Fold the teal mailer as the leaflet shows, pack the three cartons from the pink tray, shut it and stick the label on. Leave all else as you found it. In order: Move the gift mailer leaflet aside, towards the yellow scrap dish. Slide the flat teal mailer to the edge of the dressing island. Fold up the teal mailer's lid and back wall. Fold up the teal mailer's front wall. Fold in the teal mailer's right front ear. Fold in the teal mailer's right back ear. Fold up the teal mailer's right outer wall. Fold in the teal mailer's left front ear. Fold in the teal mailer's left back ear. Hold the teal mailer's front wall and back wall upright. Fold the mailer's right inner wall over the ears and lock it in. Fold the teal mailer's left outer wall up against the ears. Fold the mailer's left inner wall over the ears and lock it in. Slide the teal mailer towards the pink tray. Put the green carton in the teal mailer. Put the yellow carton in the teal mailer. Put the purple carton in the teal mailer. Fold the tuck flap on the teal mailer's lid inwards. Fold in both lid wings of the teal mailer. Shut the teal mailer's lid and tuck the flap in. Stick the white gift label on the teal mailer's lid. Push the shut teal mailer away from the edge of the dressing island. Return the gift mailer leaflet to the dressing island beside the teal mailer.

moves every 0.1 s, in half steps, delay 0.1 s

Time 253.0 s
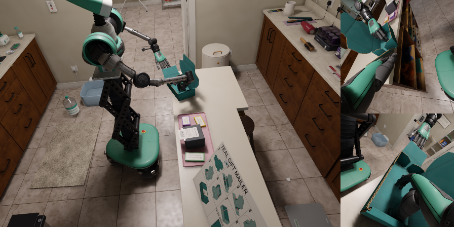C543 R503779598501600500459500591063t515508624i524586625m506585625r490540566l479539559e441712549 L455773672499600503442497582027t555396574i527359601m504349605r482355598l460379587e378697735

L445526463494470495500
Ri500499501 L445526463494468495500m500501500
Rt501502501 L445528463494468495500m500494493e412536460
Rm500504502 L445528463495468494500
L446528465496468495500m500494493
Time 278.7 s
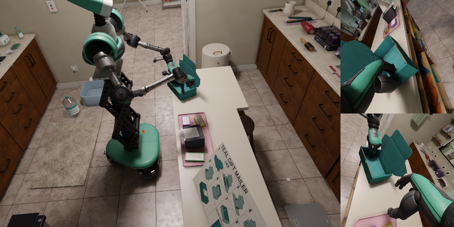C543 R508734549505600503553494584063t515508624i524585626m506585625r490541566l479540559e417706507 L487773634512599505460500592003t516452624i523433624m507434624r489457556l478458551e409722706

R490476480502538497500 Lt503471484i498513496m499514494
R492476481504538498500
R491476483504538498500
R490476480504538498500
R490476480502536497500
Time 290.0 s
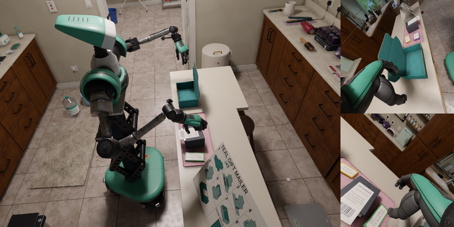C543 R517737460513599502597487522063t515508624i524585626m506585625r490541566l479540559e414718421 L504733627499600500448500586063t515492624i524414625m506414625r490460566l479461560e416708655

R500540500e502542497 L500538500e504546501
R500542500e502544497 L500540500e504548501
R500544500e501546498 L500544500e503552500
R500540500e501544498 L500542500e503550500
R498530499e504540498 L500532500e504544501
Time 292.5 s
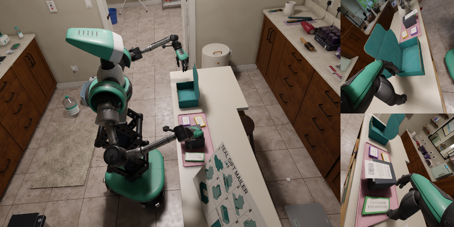C543 R514751451512599500542495591070t515504624i524589625m506589625r490541566l479540559e421726417 L504745627499600500448500586063t515492624i524414625m506414625r490460566l479461560e417725656

R496524492494462501500
R496534492494462501500
R498562493493462499500
R500580497493464499500
R500562500497478500500
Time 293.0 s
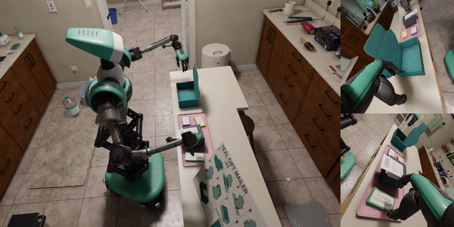C543 R513763449512599499512500599070t515504624i524589625m506589625r490541566l479540559e427729421 L504745627499600500448500586063t515492624i524414625m506414625r490460566l479461560e417725656

hold
hold
R499498502498500499500
hold
R500500500
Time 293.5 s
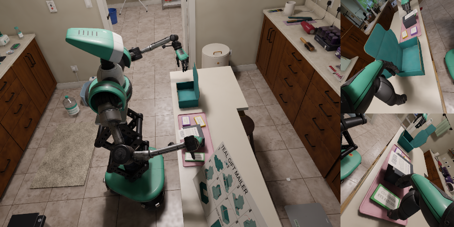C543 R513766449512599499509500600070t515504624i524589625m506589625r490541566l479540559e428730421 L504745627499600500448500586063t515492624i524414625m506414625r490460566l479461560e417725656

hold
hold
R498500499
hold
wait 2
R504518498
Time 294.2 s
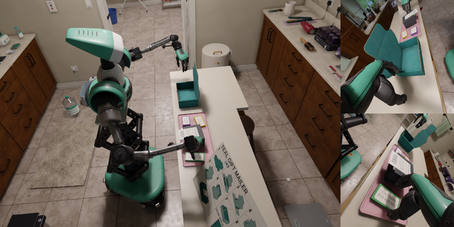C543 R513767449512599499509500600070t515504624i524589625m506589625r490541566l479540559e427729421 L504745627499600500448500586063t515492624i524414625m506414625r490460566l479461560e417725656

R508536499502502501500
R507546501
R503544500
R500536500
R500526500
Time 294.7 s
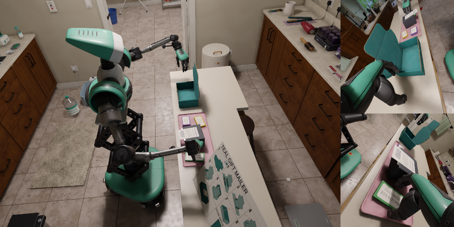C543 R515777449512599500510499600070t515504624i524589625m506589625r490541566l479540559e428733424 L504745627499600500448500586063t515492624i524414625m506414625r490460566l479461560e417725656

R498514499
hold
hold
Rt500504500i500496500m500497500
Rt500510500i500491500m500492500
Rt500513500i500487500m500488500
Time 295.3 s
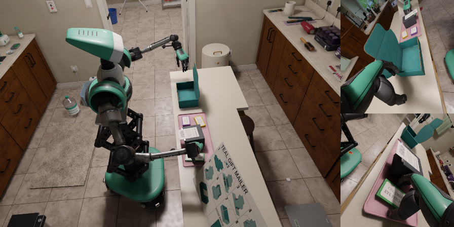C543 R514778449512599499510499600064t515508624i524586625m506586625r490541566l479540559e428733424 L504745627499600500448500586063t515492624i524414625m506414625r490460566l479461560e417725656

Rt500512500i500487500m500488500
Rt500506500i500488500
Rt500503500i500499500m500500499r500500499
Rt501511499i499498500m500498499r500500497l500500498
Rt501518498i499496499m500496499
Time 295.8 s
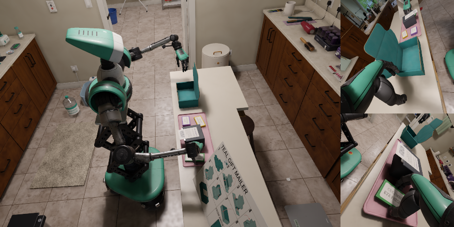C543 R514778449512599500510499600052t515513624i524580626m506580625r490541565l479540558e428733424 L504745627499600500448500586063t515492624i524414625m506414625r490460566l479461560e417725656

R500498500i499494499m500494499r500500497l500500497
R502484501t501517498i499491499m500491499r500500497
R502466501m500490498l501501498
R500452500r500500497l501501498
R499442502l500501498
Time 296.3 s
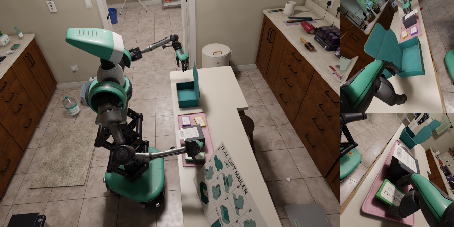C543 R515771449512599499510500600051t515514625i524580625m507580625r490540561l479541555e428732423 L504745627499600500448500586063t515492624i524414625m506414625r490460566l479461560e417725656

R501424506m499492498r500500497l500500498
R499410517
R496426548500498500500r500501497l500501498
R493456583500496500500
R493482603500494500500 L500500500
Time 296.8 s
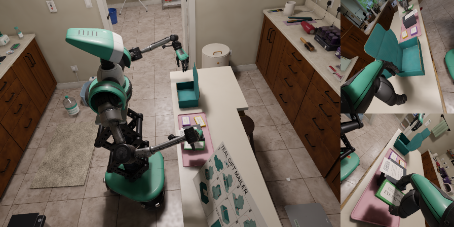C543 R514755461512599499508500600051t515514625i523580625m506580625r490541557l478542552e431729422 L504745627499600500448499586063t515492624i524414625m506414625r490460566l479461560e417725656

R494492609500496500500
R492498608502496501500r500501499l500500499
R492498608502496501500
R492498608500496500500
R491498609501496498500
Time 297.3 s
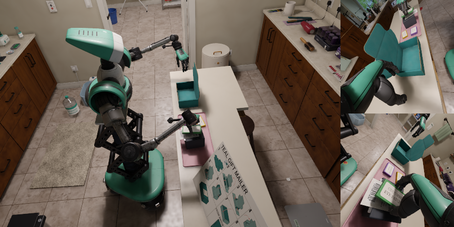C543 R512755486511599499505500600051t515514625i523580625m506580625r490542556l478542551e439734430 L504745627499600500448499586063t515492624i524414625m506414625r490460566l479461560e417725656

R491498609501494498500
R492498608
R494496609500496500500
R492496608501496498500
R492498608501496498500
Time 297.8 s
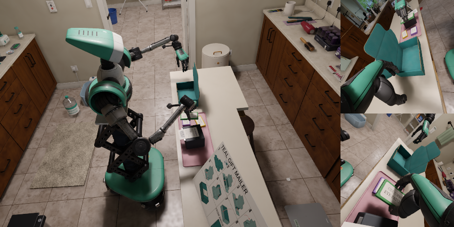C543 R510754517512599500500500600051t515514625i523580625m506580625r490542556l478542551e449738443 L504745627499600500448499586063t515492624i524414625m506414625r490460566l479461560e417725656

R492500608503496500500
R495500608502496501500
R495500608500496500500
R496500609
R496502609501498498500
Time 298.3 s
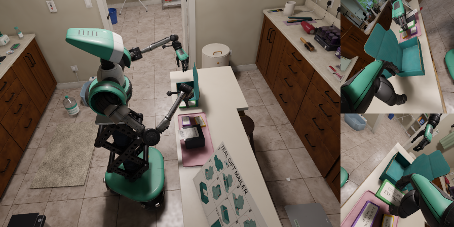C543 R509755543511599500497501600051t515514625i523580625m506580625r490542556l478542551e459739461 L504745627499600500448499586063t515492624i524414625m506414625r490460566l479461560e417725656

R496502609501496498500
R495502608
R495500608501498498500
R496502609503498500500
R496502609
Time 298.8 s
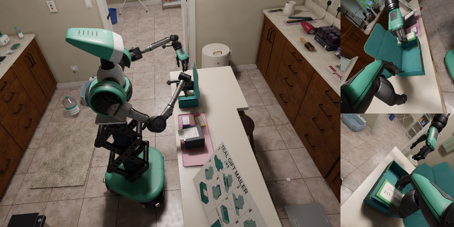C543 R508755571511599500495500600051t515514625i523580625m506580625r490542556l478542551e465736482 L504745627499600500448499586063t515492624i524414625m506414625r490460566l479461560e417725656

R497502602501498498500e512472575
R498500564501498498500e508478545
R500500523e505490514
hold
hold
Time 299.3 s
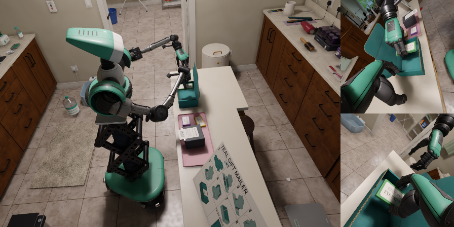C543 R508756585512599501494500600051t515514625i523580625m506580625r490542556l478542551e467732492 L504745627499600500448500586063t515492624i524414625m506414625r490460566l479461560e417725656

hold
hold
R511522499
R518546496
R515562497
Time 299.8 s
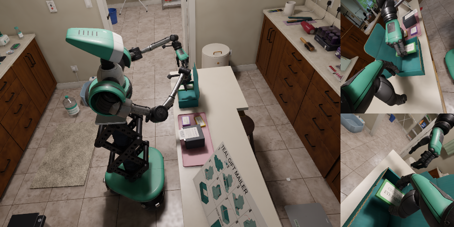C543 R510760584512599501494500600051t515514625i523580625m506580625r490542556l478542551e466733492 L504745627499600500448500586063t515492624i524414625m506414625r490460566l479461560e417725656

R507562498t500517497r499501500
R500564500
R497562500
R500548500
R500530500
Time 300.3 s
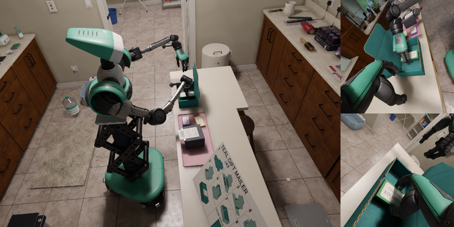C543 R511776584512599501494500600051t514514624i523580625m506580625r490543556l478542551e463738492 L504745627499600500448500586063t515492624i524414625m506414625r490460566l479461560e417725656

R500518500
R498512499
hold
hold
hold
